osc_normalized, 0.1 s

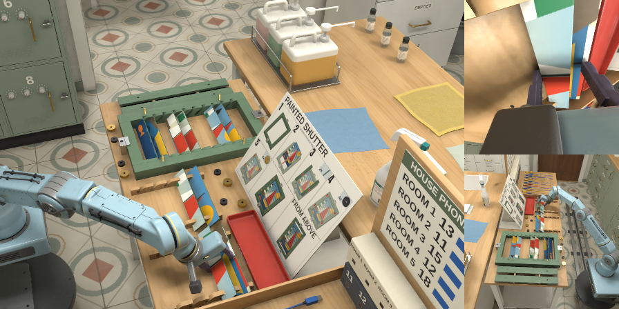R 580 -547 856, 49 -2 -87, 87 -3 49, 57. Base. Camera 329 -1312 1968, 28 69 -67, 93 -36 2

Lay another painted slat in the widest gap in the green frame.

[0.019, -0.003, 0.000, -0.003, -0.062, 0.000, -0.58, 0.000, 0.000, 0.000]
